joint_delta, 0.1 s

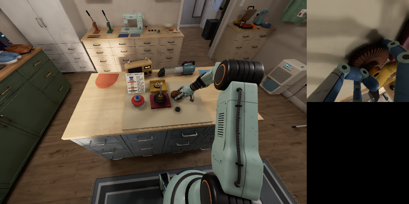R joints 19 48 82 43 46 -109, 605 -89 13, 24 41 -88, 45 76 47, 85, tips 0 27 98, 54 28 149, -56 30 148. Torso joints 300. Base. Head -6 51. Camera 46 202 667, 62 -7 -78, -11 -99 0

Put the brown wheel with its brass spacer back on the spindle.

R499498497494504508485t500500500i485497501m518493501 B500500500
